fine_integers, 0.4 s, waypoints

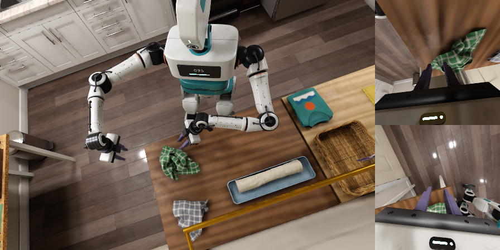R 556 -364 983, 0 0 -100, -100 0 0, 40. L 439 -90 877, 31 -50 -81, 89 45 6, 38. Base. Camera 695 147 1976, -32 -18 -93, -16 98 -14
55624,-36390,98349,-22224,22178,-34,4019,43949,-9029,87691,13664,21601,-3632,3783,0,0,0

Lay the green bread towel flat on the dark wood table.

55622,-36400,98340,-22227,22181,-35,4019,46258,-13429,83617,12631,20628,-5211,3783,0,1,0
